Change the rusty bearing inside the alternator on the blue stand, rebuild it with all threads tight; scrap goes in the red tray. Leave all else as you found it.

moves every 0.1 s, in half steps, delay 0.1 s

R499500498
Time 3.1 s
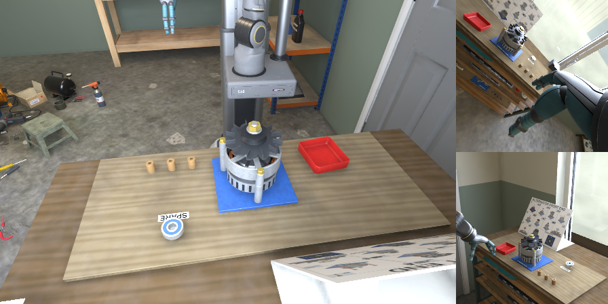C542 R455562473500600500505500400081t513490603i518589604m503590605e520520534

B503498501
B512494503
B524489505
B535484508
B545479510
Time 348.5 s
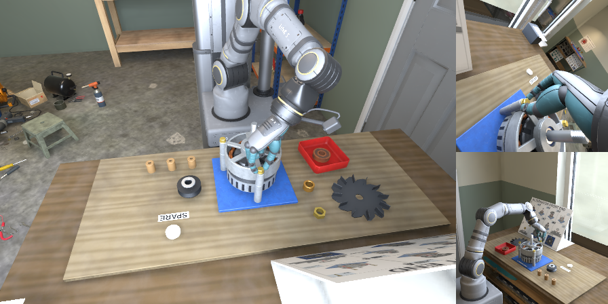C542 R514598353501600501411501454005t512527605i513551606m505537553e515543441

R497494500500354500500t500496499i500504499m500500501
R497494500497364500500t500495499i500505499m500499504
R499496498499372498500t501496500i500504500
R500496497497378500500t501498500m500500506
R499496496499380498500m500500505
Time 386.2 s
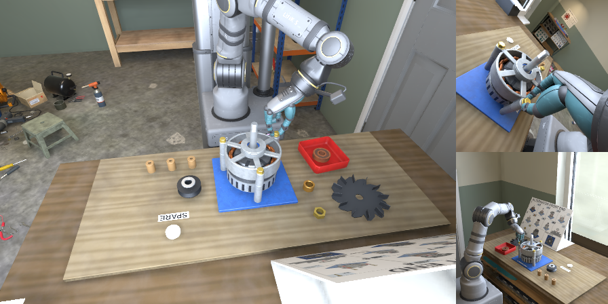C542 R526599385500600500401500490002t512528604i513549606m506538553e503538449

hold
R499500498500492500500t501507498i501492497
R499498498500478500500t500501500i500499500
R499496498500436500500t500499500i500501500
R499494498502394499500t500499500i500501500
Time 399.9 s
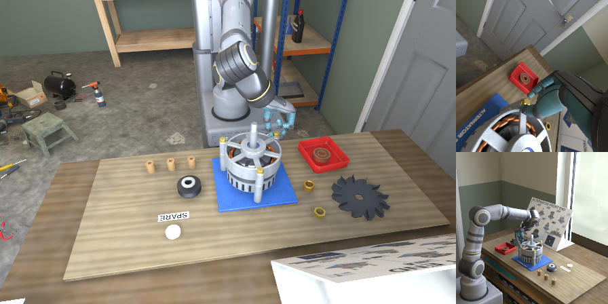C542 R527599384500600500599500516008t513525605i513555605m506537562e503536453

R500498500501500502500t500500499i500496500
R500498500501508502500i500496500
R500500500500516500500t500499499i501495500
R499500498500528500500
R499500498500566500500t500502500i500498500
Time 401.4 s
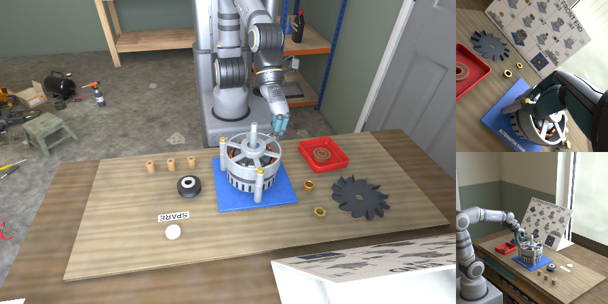C542 R527599384500600502509502400002t512529604i513549605m506537556e500535483

R499496498498654504500
R499496498498658504500
R499496498497660502500t503510497m500501498
R500498500497656502500
R500498500498618504500
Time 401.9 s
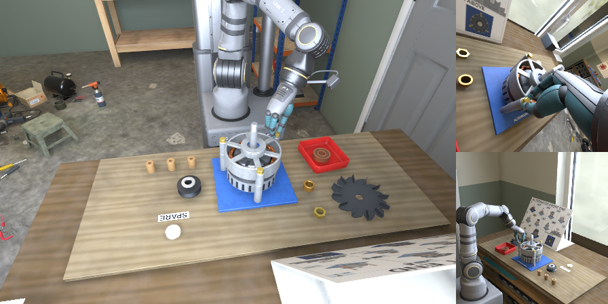C542 R527599385501600502418502442002t512529604i513550605m506537554e504534465

R500498500499570506500
hold
hold
hold
hold
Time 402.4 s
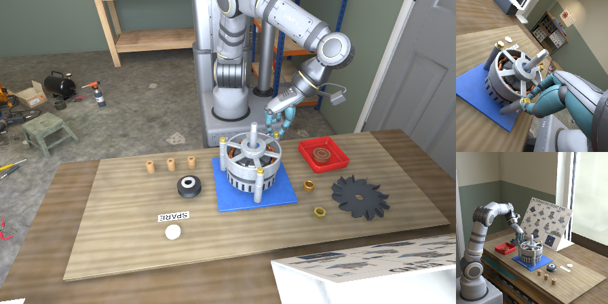C542 R527599385500600500400500491002t512529604i513549605m506538553e503538449

R499498498502492499500t502506498i501492497
R499498498502476499500t500501500i500499500
R499494498502434499500t500499500i500501500
R499492498502392499500t500498500i500501500
R500490500502360499500t500498500i500502500
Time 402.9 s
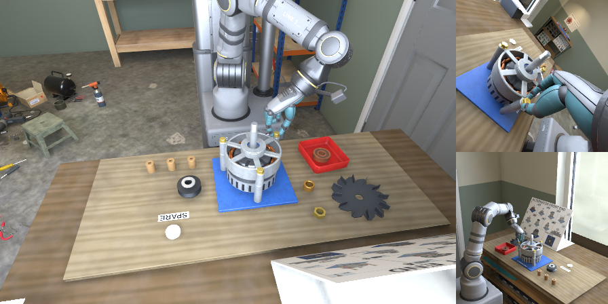C542 R527599384500600500402500479004t512528604i513551606m506538553e503537452

R500492500500348500500t500497500i500502500
R499494498499344498500t500496500i500505499m500500502
R498496497496346498500m500499506
R498496497496352498500i500503500m500499504
R498496497496360498500m500500505
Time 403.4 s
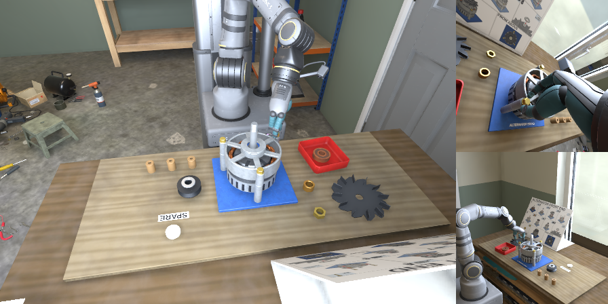C542 R527598385500600503466503406011t512523604i513556605m506538555e505535481

R499496496498364497500m499500505
R499498496499366496500m500500502
R499500496499364496500m500500502
R499502496500358497500m500500502
R500502497499350496500m500500502
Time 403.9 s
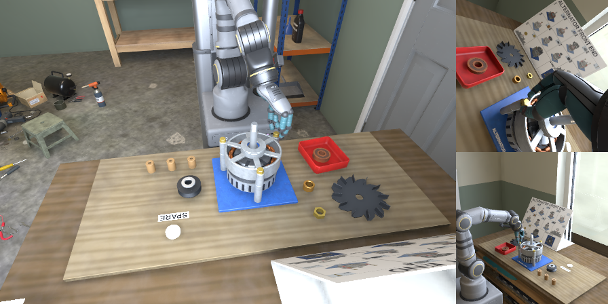C542 R527598385499600501557502418012t512523604i513557605m505537560e495534479

R500504497499342496500
R500506497499350496500
R502504499501392494500
hold
hold
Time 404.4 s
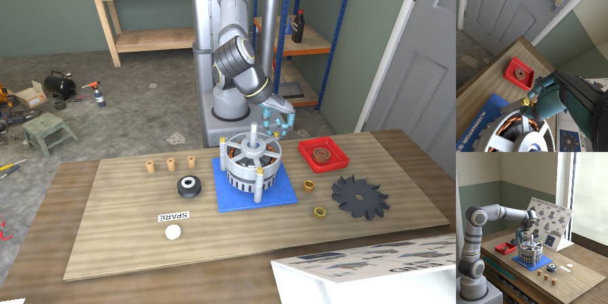C542 R527599384499600499600501504012t512523604i513557605m506537562e502536457

hold
hold
R499500498501498502500
R499500498501488502500t501504500i500495500
R499502498500476500500
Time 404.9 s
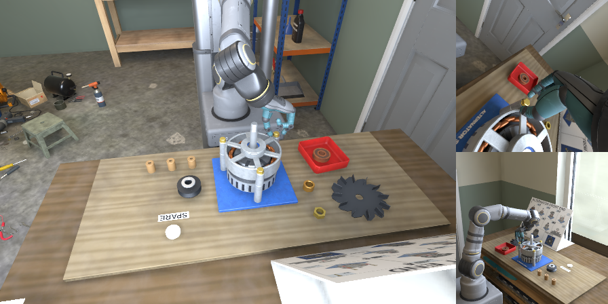C542 R527599384501600500599499513012t512523604i513557605m506537562e503536454

R499502498500478500500i500495500
Rt500504500i500494500
R500500500500498500500i500495500
R500500500500508500500t500503500i501494500
R500500500500520500500t500502499i501496498
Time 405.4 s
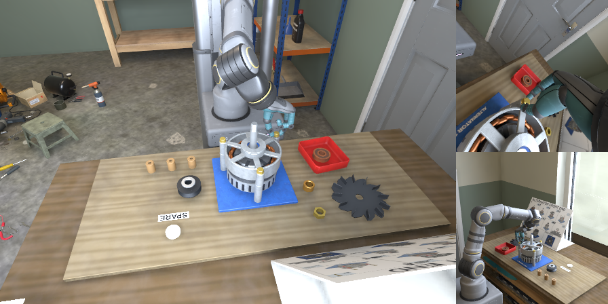C542 R527599384500600500597500524004t513527604i513550606m506537562e504537451

R499500498500538500500t501508498i502492497m500500498
R497498500498576501500t501513496i502488495m500500497
R497498500500614503500t502513495i502487495
R498498501500642500500t502513495m500500497
R500498500500654500500i502486495
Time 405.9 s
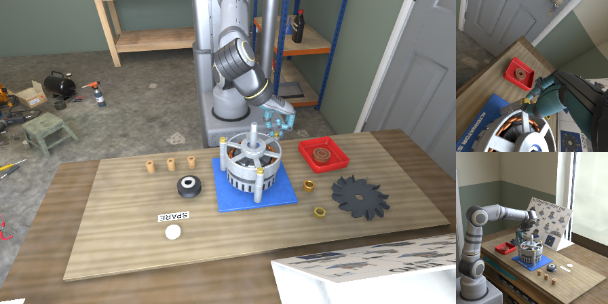C542 R527599384499600500599501488002t512528604i514549605m506537560e500535460

R499496498497650500500m500500497
R499496498497642500500
R499496498496634501500
R499498498496630501500t504512497m500500498
R500498500496630501500
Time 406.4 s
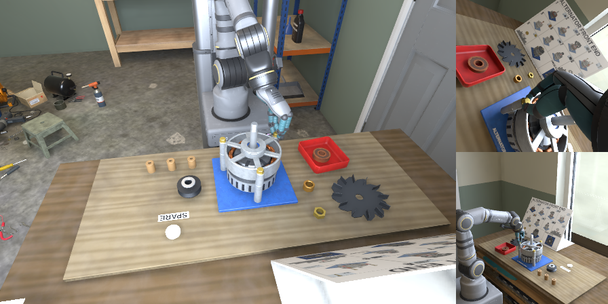C542 R526599384500600502543502410002t512529604i514549606m506537556e495535480

R500496500497636502500
R500496500497644502500m500500498
R499498498498654504500
R499498498497660502500
R499498498497662502500
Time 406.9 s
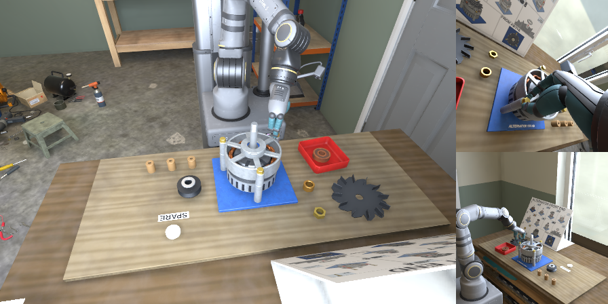C542 R526599385500600502451502413002t512529604i514549606m506537554e505534477

R500498500497656502500
R500498500498618504500
hold
hold
hold
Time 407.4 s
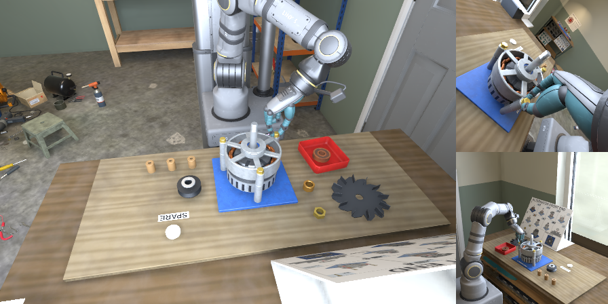C542 R526599385500600500401500487002t512529604i514549606m506537553e503537451

hold
Rt505513496m500501499
R499498498500498500500t503507498i501492498
R499498498500490500500t500501500i500499500m500499500
R499498498500462500500t499499500i500501500m500499501
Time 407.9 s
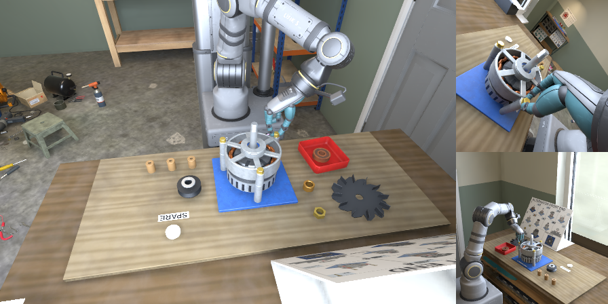C542 R526599385500600500400500490003t513528604i514549606m506538552e503538449

R499494498502418499500t500498500i500501500
R499492498502378499500t500498500i500502500
R499492498502354499500t500497500i500502500
R499494498500346500500t500495500i500506499m500500502
R498494497499344498500t500496500i499506499m500500504
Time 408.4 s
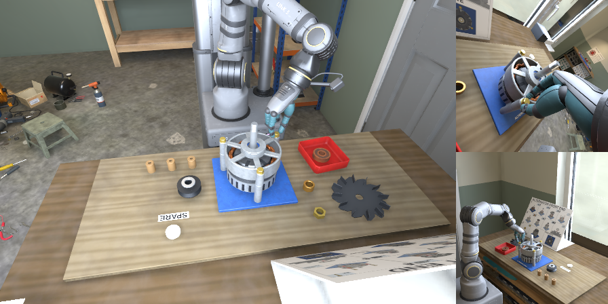C542 R527598385501600501421502438007t512526605i514553606m506537553e504534467

R498494497497348500500i499504499m500500505
R498494497496356498500i499501500m500500505
R499496496496362498500m500500505
R499498496498366497500i500499500m500500502
R499500496499366496500m499500502
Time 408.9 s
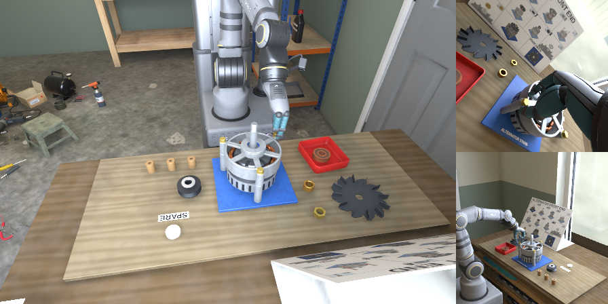C542 R527598385499600501513502401013t512522605i513558605m506537560e500535483

R500500497500362497500
R500502497500354497500
R500504497500346497500m500500501
R500506497499342496500
R502506499501366494500
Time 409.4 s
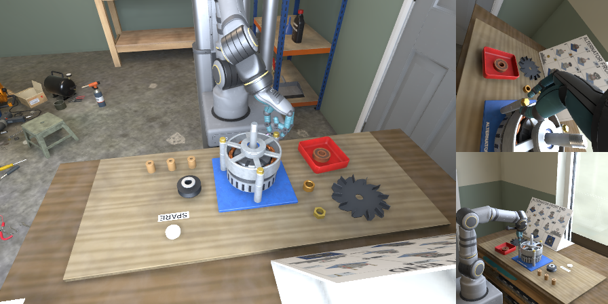C542 R526598384498600501589502454012t512522605i513557605m505536562e496534469

R502504499501412494500
hold
hold
hold
hold
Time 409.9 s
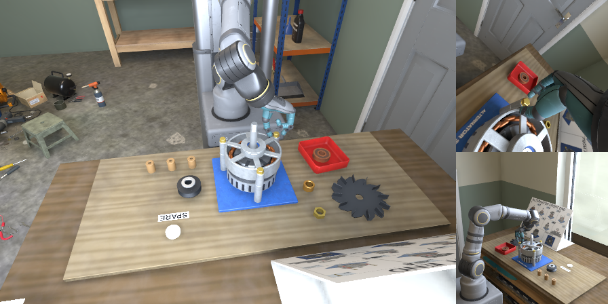C542 R527599384500600500599500513012t512522605i513557605m505536562e503536454

R499500498501490502500t500503500i500497500
R499500498501482502500t500506500i500495500
R499500498501482502500i500495500
R498500501500490500500t500505500i500495500
R498500501500500500500t500505500i500495500
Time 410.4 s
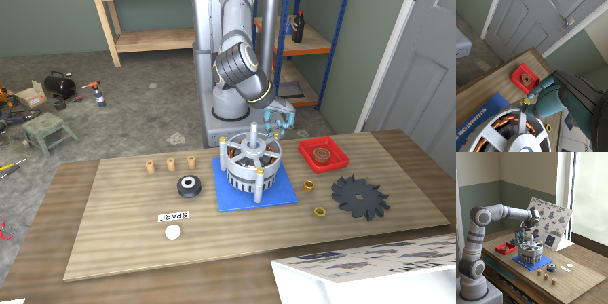C542 R527599384500600500598500520006t512526605i513553605m505536562e504537452

R498498501500508500500t500501500i500495500
R500500500500518500500t500502499i500498499
R499500498500532500500t501507498i501494498m500500499
R499500498500570500500t502513496i502489496m500500497
R499498498498610501500t502515495i502487495
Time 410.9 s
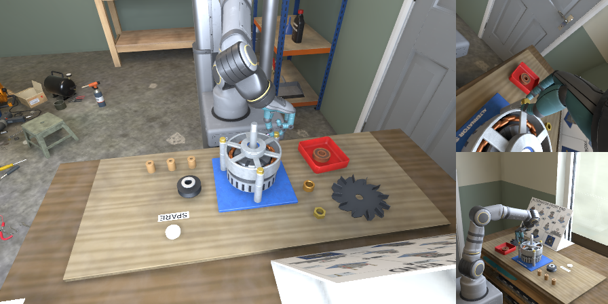C542 R527599384500600500599500513003t512528605i513550605m505537562e503536454

R500498500498640501500m500500497
R500496500498654501500t502514495i502487495m500500497
R499496498497650500500
R499496498497642500500m500500497
R499496498494632499500
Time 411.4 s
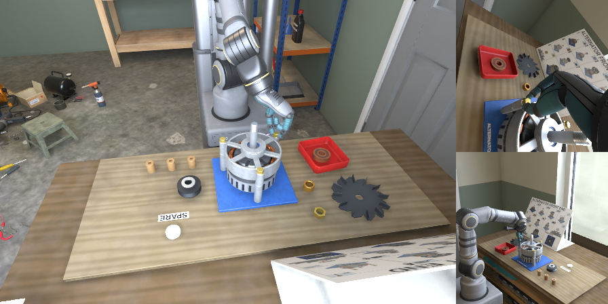C542 R527599384498600502573503431001t511529604i513550605m505537558e495534474

R499496498496630501500
R499496498496630501500t504513496m500500498
R499498498498636501500
R499496498497644502500
R499498498498654504500m500501498
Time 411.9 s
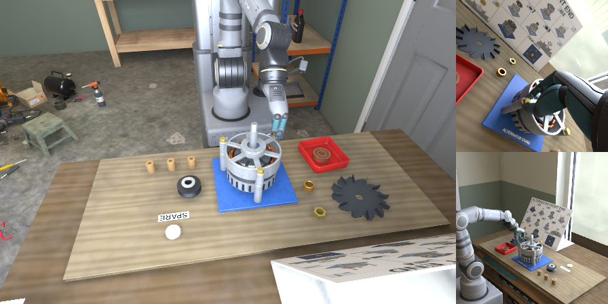C542 R527599384500600502490502401001t512530604i513550605m505537555e502535483

R497496500496660505500
R499496498497662502500
R499498498497656502500
R499498498498618504500
hold
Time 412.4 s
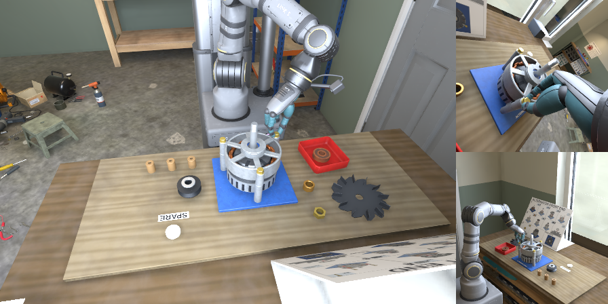C542 R527599385502600500408502462002t512529604i513550605m505538553e503535459

R497498500
hold
hold
hold
R497498500500492500500t502508498i501492498
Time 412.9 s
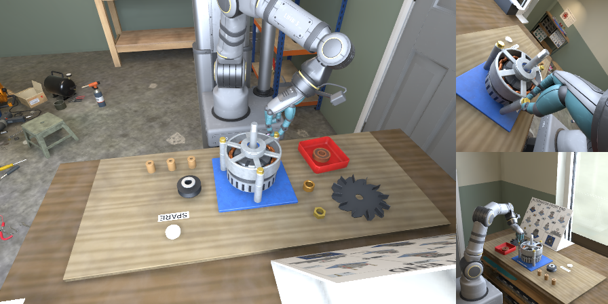C542 R527599385500600500400500490002t512529605i513549605m505538553e503538449

R497498500500478500500t500501500i500499500
R497494500502436499500t500499500i500501500
R499492498502394499500t500499500i500502500
R499492498502362499500t500498499i500502499
R497492500500348500500i500503500
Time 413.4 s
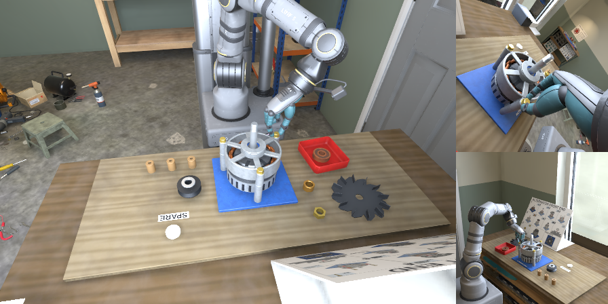C542 R527599384500600501407501463005t512527605i513551606m505538553e503535457

R499494498500344500500t500494499i500505499m500500502
R498494497499346498500t501495500i500505500m500499505
R499496496498352497500t501497500i500503500m500499504
R499496496498358497500m500499506
R499498496498364497500
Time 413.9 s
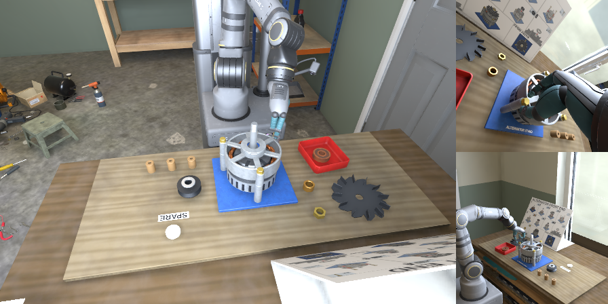C542 R527598385499600503486503401013t513522604i513557605m505537557e503535482

R499498496498366497500m500500504
R499498496499366496500
R500502497499358496500m500500502
R500502497499348496500
R500504497499342496500
